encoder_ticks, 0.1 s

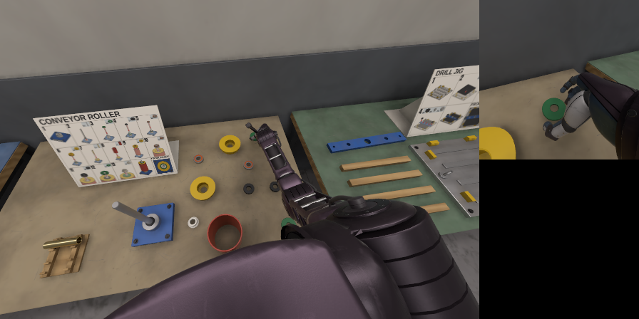R joints 19 14 -1 69 -8 -44 77, 598 -293 51, 48 28 -83, 50 -87 0, 43, tips 13 1 100, 13 78 101, 5 37 62, -8 34 55, -18 33 50. Torso joints 767. Base. Camera 115 -27 694, 49 -19 -85, -36 -93 0
2267,2211,2033,2839,1960,1544,2927,43,13,1,100,13,78,101,5,37,62,-8,34,55,-18,33,50,767,0,0,2048

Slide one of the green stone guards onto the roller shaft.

2296,2209,2032,2762,1956,1592,2929,43,13,1,100,13,78,101,6,37,63,-8,34,56,-18,33,50,767,0,0,2048
